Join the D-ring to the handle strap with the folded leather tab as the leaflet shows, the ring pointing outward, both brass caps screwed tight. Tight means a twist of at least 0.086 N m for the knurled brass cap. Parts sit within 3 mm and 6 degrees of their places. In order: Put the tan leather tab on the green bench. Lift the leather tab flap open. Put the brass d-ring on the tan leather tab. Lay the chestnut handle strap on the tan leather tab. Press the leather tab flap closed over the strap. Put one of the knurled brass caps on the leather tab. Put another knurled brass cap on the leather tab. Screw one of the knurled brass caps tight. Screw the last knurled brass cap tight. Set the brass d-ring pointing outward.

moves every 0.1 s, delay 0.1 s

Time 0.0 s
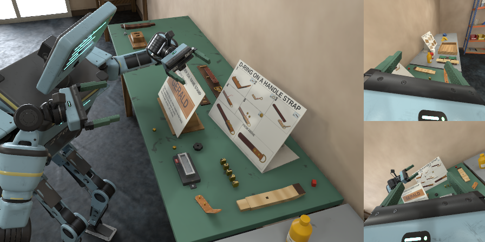C539 R452636440589507546540536416110e388693370 L513647498563507422425535443110e477685606

hold
Le498494503
Le496489506
Le494484509
Le493482510
Le494485508
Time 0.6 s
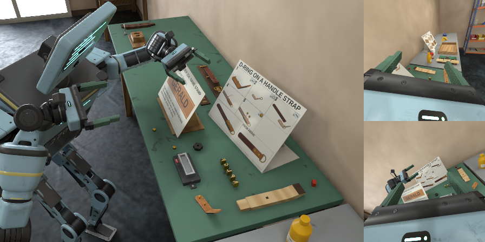C539 R452636440589507546540537416110e388693370 L513647498563507422425535443110e474679609

Le495487507
Re499499500 L500500500e494486506
Le494486505
Le494487505
Le494487505
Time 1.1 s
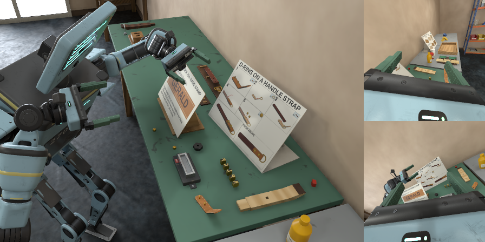C539 R452636440589507546540537416110e388693370 L513647498563507422425535443110e472673611

Le495489504
L500499500e495488503
Le494487504
Le494487503
Le495489502
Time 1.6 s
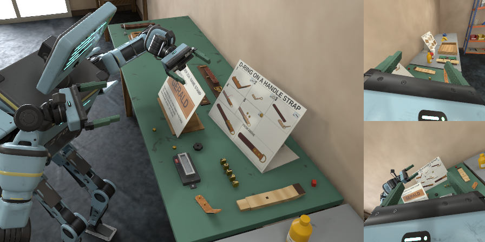C539 R452636440589507546540537416110e388693370 L513647498563507422425535443110e469667613

hold
hold
L500502499500500500460
L501510491502500502460
L502519482504500505460
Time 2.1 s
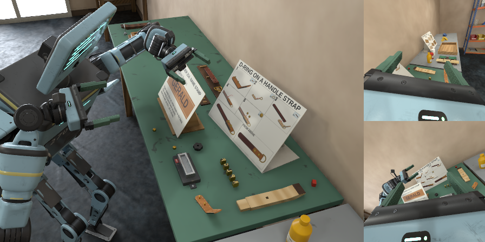C539 R452636440589507546540536416110e388693370 L513648497563507422425535443101e467664614

L503529472506499508460
L503535466507499510469
L504538464507499511500
L503539464507499511500
L503539464508499511500
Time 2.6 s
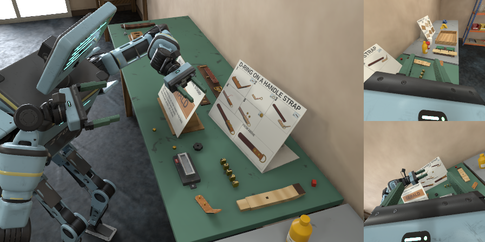C539 R452636440589507545540537416110e388693370 L515665481561526425421528446048e477661601

L503538464508499511500e516495461
L503537464507499511500e513494461
L503537465507499510500
L502538465508499510500
L502537466508499511500
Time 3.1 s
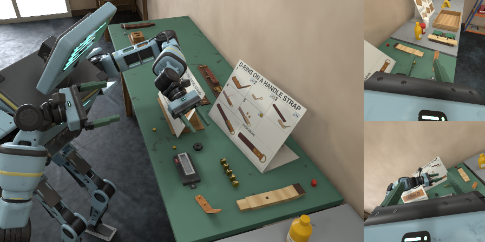C539 R452636440589507545540536416110e388693370 L517685462554548431417519447048e486659579

L502538465507499511500e506503456
L502538465507499511500
L502536465507499510500
L502537465508499511500
L502537465507499511500
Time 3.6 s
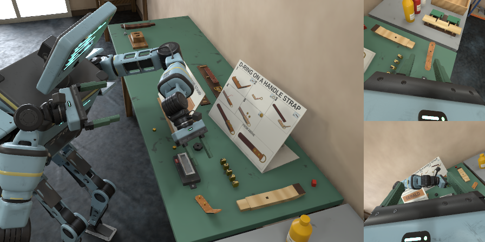C539 R452636440589507545540537416110e388693370 L519706443544567440415509448048e489663555

L502537466507500510500
L502537470506500508500
L502536475505499507500
L503533484503499504500e493517475
L503527492e496512487
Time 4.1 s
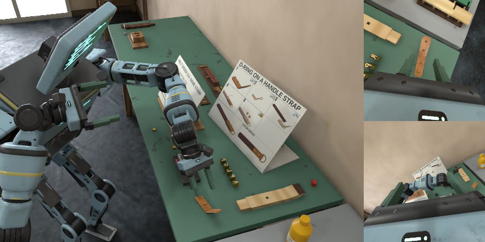C539 R452636440589507545540537416110e388693370 L521725427532580449415500447048e487673532

L503519497
L501513498
L501507499
hold
hold
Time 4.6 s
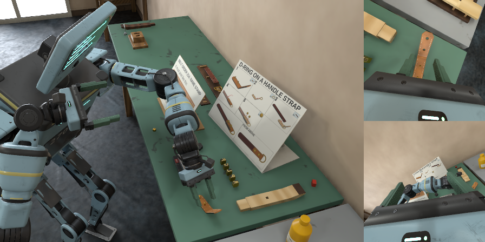C539 R452636440589507546540537416110e387693370 L522733425532580449415500447048e486678528

hold
L502507501500501500500
L503515501500502500500
L503518502500502500500
L502514501
L502509500500501500500
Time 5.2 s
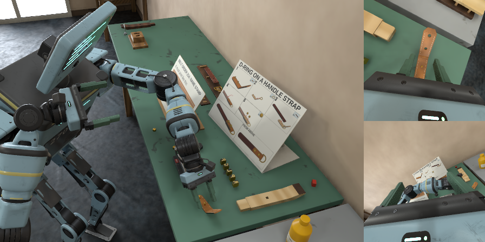C539 R452636440589507546540537416110e387693370 L523739426531580448414500449048e486682528

L501506500
L500503500
hold
hold
hold
L500501500
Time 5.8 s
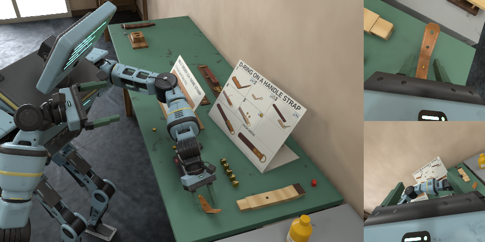C539 R452636440589507546540536416110e387693370 L523741426530580448414500450048e486683527

L500503500
L500505500
L500505499
L500504499
L500500500
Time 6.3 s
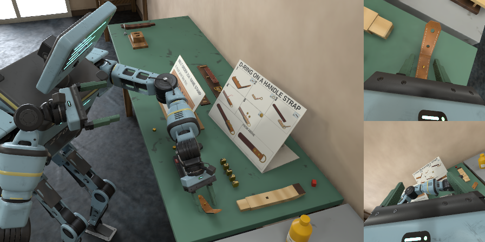C539 R452635440589507546540536416110e388693370 L523742426530580448414500450048e486683527

hold
hold
hold
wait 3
L500500499500500500460
L500500499500500500460
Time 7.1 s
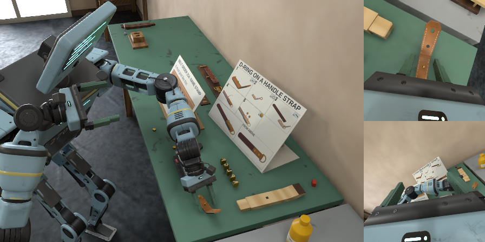C539 R452636440589507546540537416110e387693370 L523742426530580448414500450048e486683527

L500500500500500500460
L500500500500500500470
hold
L500500500
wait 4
R500507500498498501460 L500491500
R500514499496497502460 L500482500
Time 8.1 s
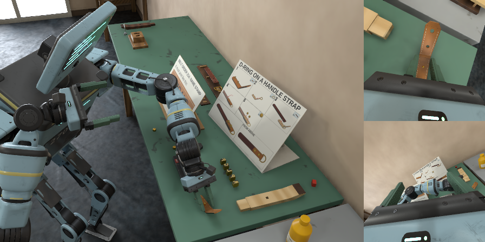C539 R452636440589507546541536416109e387693370 L523742426530580448414500450029e486684527

R500521498495496502460 L499472501
R500525498494494503460 L498468502
R500528499493494503460 L493465508501504501500
R500528499493494503460 L485467516503508501500
R501528498493494503460 L476471526504512501500
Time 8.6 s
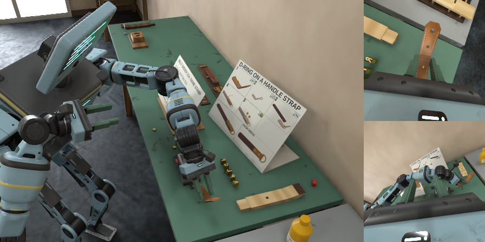C539 R452648439584516552547529417037e382699369 L521726428528580448412500453029e487676530

R501527498493494504470 L468476533505515501500
R501527498493494504500 L466479538505516501500e507484538
R501527498493494504500 L465479538505517501500e504484539
R501527497493494503500 L465478538506518501500e502486536
R501527497493494503500 L466477537506518501500e500487531
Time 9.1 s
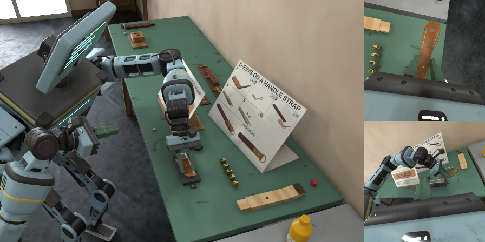C539 R453663438576528559555521419000e377705369 L503714446513585449402503479029e490667549

R501526497493494503500 L467473536506518500500
R501527498493494504500 L468473536506517500500
R501525497494494504500 L470473534505516500500
R501523497494495503500 L473476531504515500500
R500517498495496502500 L479482523504512500500
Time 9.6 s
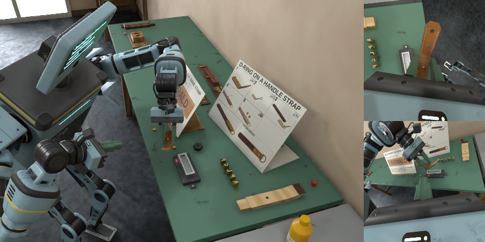C539 R453678436567540563563514424000e373710370 L485699466498590456401504512029e488659567

R500512499 L486488515503508500500
R500506499499499501500 L493494508501504500500
hold
hold
L500500499
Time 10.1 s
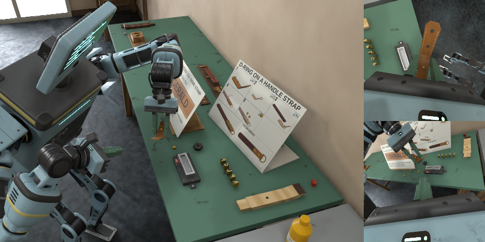C539 R453681436565543563565513425000e372711370 L481695470495591458402504520029e487658569

hold
hold
hold
B498503500
B496506500
B494509500
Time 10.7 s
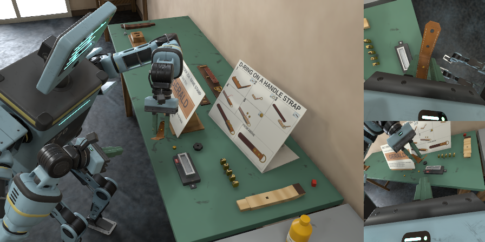C539 R453681436565543563565513425000e372711370 L481695470495591458402504520029e487658570

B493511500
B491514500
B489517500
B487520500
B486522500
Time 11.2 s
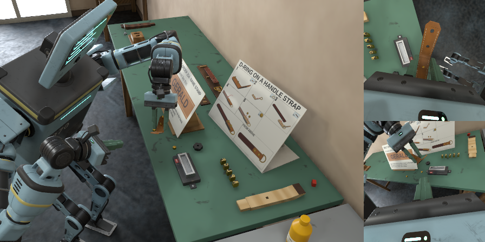C539 R452681445565543563565513425000e371711378 L480695479495591458402504520029e486658577

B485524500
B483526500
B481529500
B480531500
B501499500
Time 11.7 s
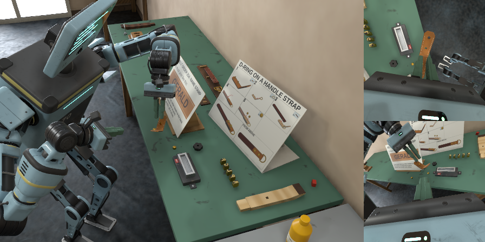C539 R450681462565543563565513425000e370711394 L478695496495591458402504520003e485658593

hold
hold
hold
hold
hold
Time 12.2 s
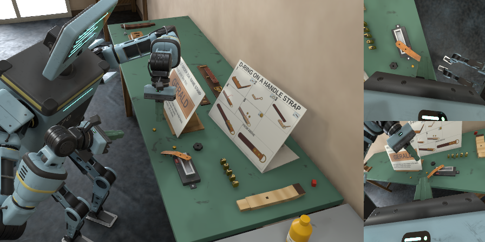C539 R451681458565543563565513425000e370711393 L479695492495591459402504520000e485658592

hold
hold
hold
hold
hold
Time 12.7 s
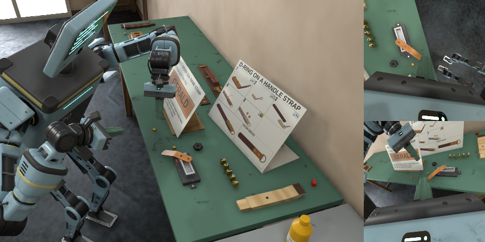C539 R451681460565543563565513425000e370711393 L479695494495591458402504520000e485658593

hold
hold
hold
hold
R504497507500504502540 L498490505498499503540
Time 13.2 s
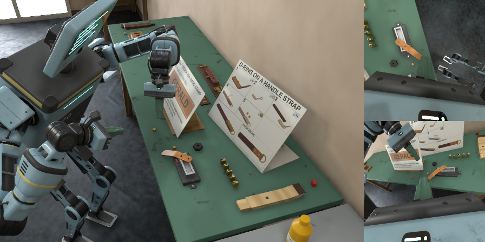C539 R450681460565543563565513425000e370711393 L479695494495591458402504520000e485658593

R508493515500508505540 L495479510496498507540
R511489525500512508540 L494469517494497510540
R513488529499515510527 L493463520493496512528
R514488529499516510500 L492461521492496512500
R515491527500517510500 L492460520492496513500
